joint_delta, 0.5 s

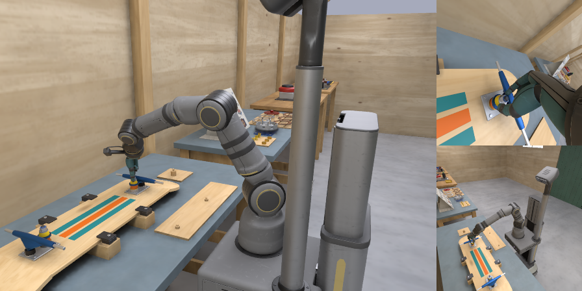R joints -31 23 -34 95 -25 48 73, 543 -58 110, 0 0 -100, 53 -85 0, 13, tips 13 22 104, 13 58 105, 5 36 62. Torso joints 444. Base. Camera -159 841 559, 37 -88 -29, -92 -39 1

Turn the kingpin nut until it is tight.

R526456522549496416389489t500505499i500495499m500500499 B500500500
